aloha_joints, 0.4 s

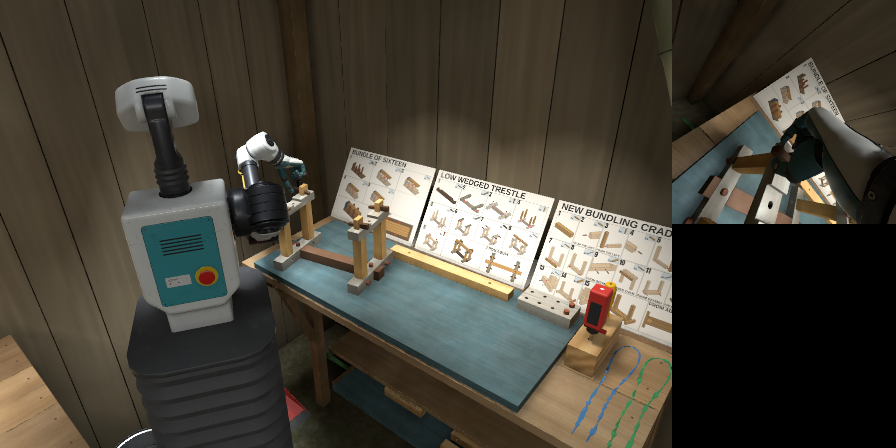R joints 51 -1 71 -36 -96 28, 603 -327 258, -14 -20 -97, 72 -69 4, 15, tips 15 26 124, 15 68 125, 6 43 74, -10 40 65, -22 40 59. Torso joints 421. Base. Camera -1022 -135 960, 87 -18 -47, -23 -97 -7
[0.886, -0.018, 1.233, -0.637, -1.684, 0.481, 0.16, 0.015, 0.026, 0.124, 0.015, 0.068, 0.125, 0.006, 0.043, 0.074, -0.010, 0.040, 0.065, -0.022, 0.040, 0.059, 0.421, 0.000, 0.000, 0.000]

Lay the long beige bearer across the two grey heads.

[0.862, 0.006, 1.328, -0.445, -1.638, 0.323, 0.16, 0.015, 0.026, 0.124, 0.015, 0.068, 0.125, 0.006, 0.043, 0.074, -0.010, 0.041, 0.066, -0.021, 0.039, 0.059, 0.421, 0.000, 0.000, 0.000]
